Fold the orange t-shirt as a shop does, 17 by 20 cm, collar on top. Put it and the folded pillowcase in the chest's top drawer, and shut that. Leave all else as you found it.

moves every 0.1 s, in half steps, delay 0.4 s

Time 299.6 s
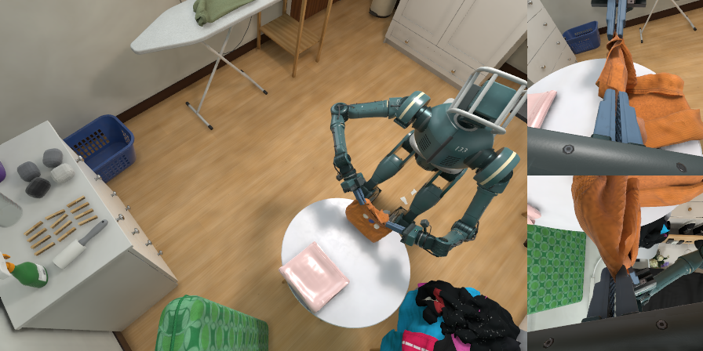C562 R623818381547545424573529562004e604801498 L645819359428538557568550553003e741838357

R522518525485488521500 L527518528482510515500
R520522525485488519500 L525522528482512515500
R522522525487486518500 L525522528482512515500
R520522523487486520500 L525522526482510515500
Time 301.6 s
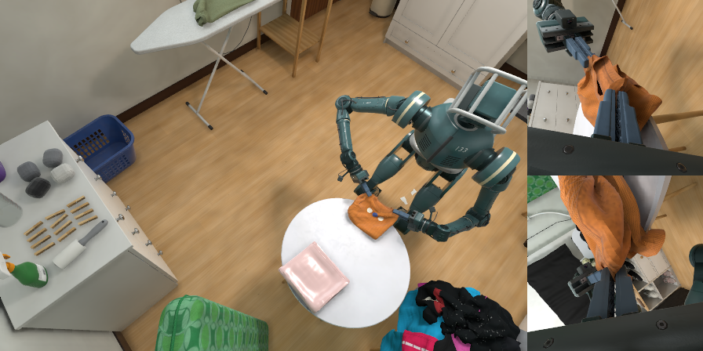C562 R641844402551539423500589545004e616812519 L667845383428535561531594483003e772848379

R500504500
hold
L500500500
hold
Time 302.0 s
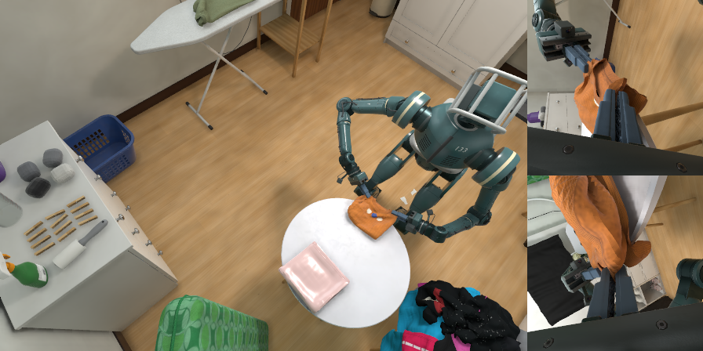C562 R641850403551538423487592537004e618816519 L668851384429534561521594472003e773849381

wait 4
R498490498505502495500 L500490498503498495500
R498478498508506489500 L497478496509494490500
R497466496513510482500 L495466495516490485500
R497458494518514475500e479470497 L495458495521488482500e482502491
R492454491520516472500 L492454489525488480500
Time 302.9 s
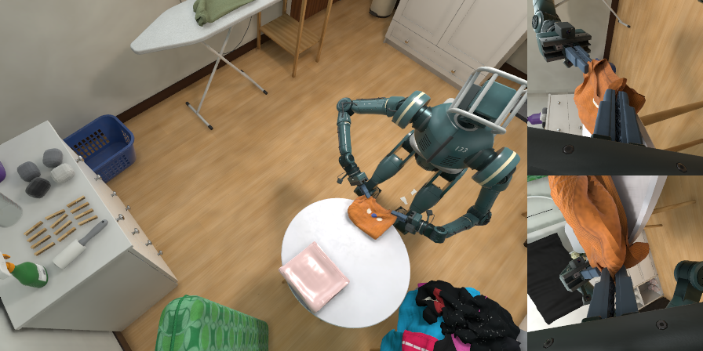C562 R642851403551538423486592536004e619816519 L668851384429534561520594471003e773849381

R488454488520516472500 L488452486525488480500
R488454486520514474500 L483454484525486480500
R487456484520514474500 L483456483523486480500
R483458481520516472500 L480458477523486480500
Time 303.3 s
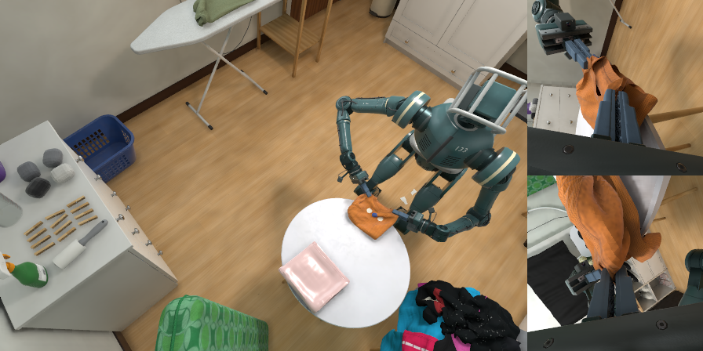C562 R641846402551539423497590543004e616812519 L667846383428535560529594480003e771849379

R480462477520518472500 L475460472525486478500
R477464473520516472500 L473464470525486478500
R475464472518516473500 L471466470525486480500
R473466470518516473500 L468468467525486480500
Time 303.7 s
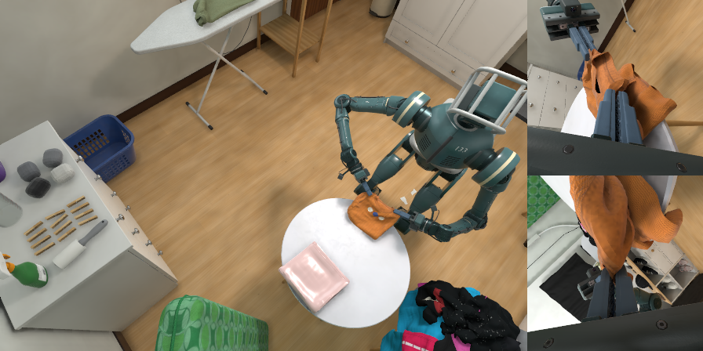C562 R638835399550540423522579557004e612807517 L664835379428536560546589502003e765848374

R472470468520516474500e483484468 L468470463525486480500
R472474466520518474500 L465474461523486480500
R468476465520518474500 L465476459523486480500
R468480465518516473500 L463480459523486480500
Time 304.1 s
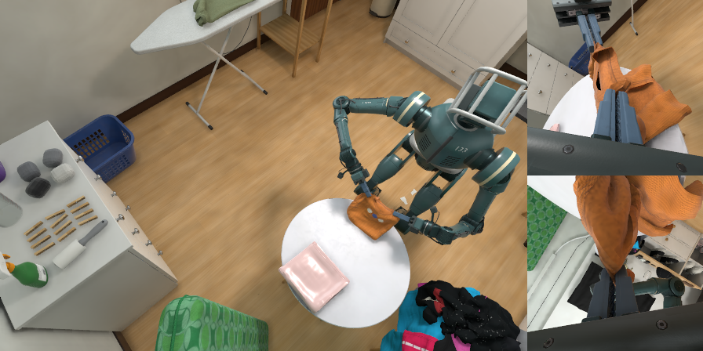C562 R634827394549541423544564563004e609805511 L658827373428536559558578522003e757846367

R466482463518518473500 L461482458525486480500
R466486463520518476500 L460488456523484478500
R465490461523518478500 L460492454521484478500
R465494459521520478500 L460494454521482478500
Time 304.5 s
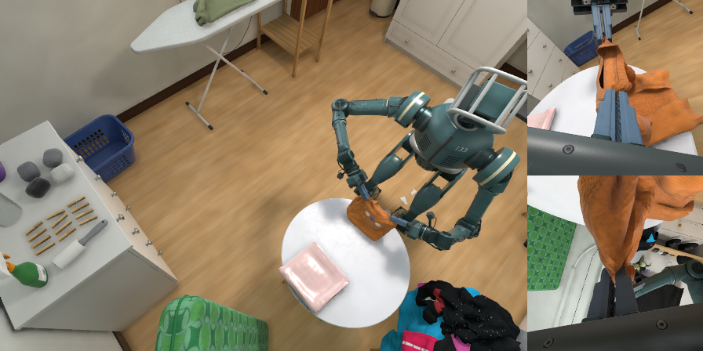C562 R628821387548543424562544564004e606802504 L651821365428537559566563541003e747841361

R465496461521522478500e491480457 L460496454521482478500
R466500463523522480500 L460500456519482479500
R466502463523522482500 L460504456519482479500
R466508463523522482500 L460508456519480479500
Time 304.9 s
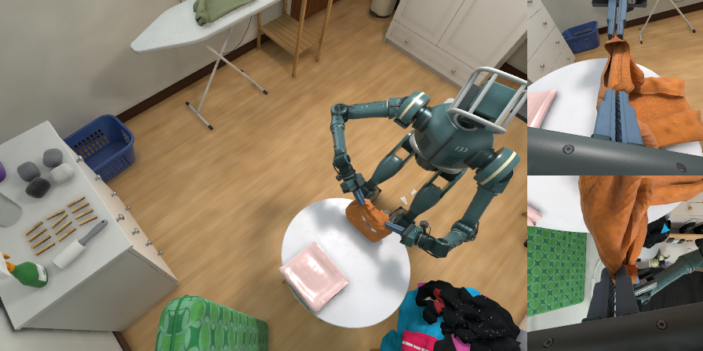C562 R620818379547546424576522561004e603801495 L643818356428539557569544557003e738836356

R466510463521522482500 L462510455519480479500
R468516463522524484500 L463514457519480479500
R468520463522524484500 L463518459519480481500
R468524467522524484500 L465522461517480481500
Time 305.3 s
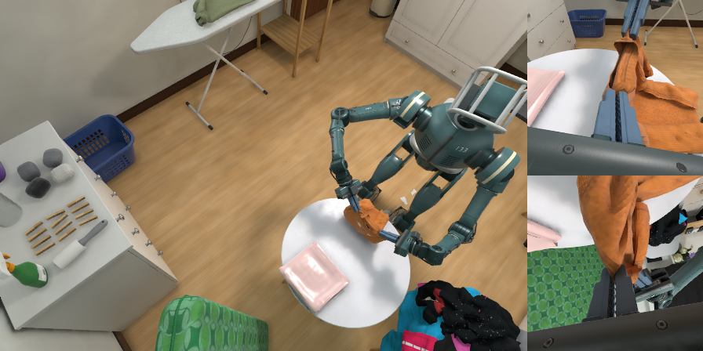C562 R613818370542552426587501550004e602797486 L634818347427542554566523571003e730830352

R471526468522526484500 L467524461517480481500
R472530468520526485500e505486457 L468526463517478481500
R473532470520526485500 L470528464519478481500
R475534472520528489500 L472530468517478481500
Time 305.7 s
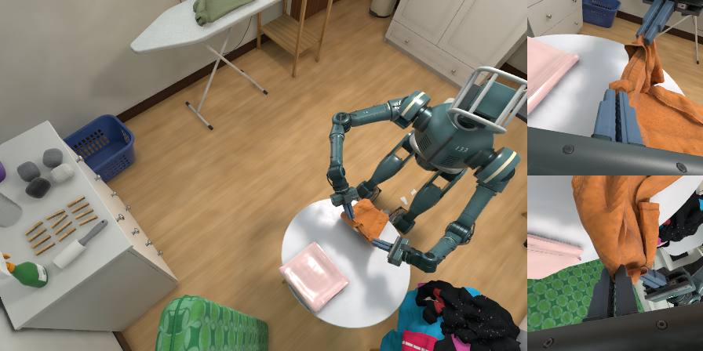C562 R606821362537559428593482533004e602795476 L626821337427545550558503582003e723823350

R478534475521528491500 L473530472515478481500
R480536477521528493500 L476532476513478482500
R482536479521530494500 L478532477511476482500
R485538480521530494500 L482534479511476482500
